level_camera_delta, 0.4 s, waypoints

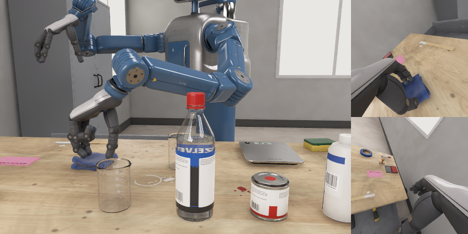R -489 -26 1257, 0 100 0, -77 0 -64, 136, tips 21 -15 175, 30 148 177, 6 149 178, -18 150 173, -40 147 146. L -233 254 818, -1 100 0, 96 0 -29, 56, tips 21 -28 176, 33 -105 178, 9 -105 178, -14 -57 94, -30 -55 85. Camera 1199, 0 18 98, 100 0 0

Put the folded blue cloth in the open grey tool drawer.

R500500500 L500515499500501500500t500500500i500501500r500500500l500500500
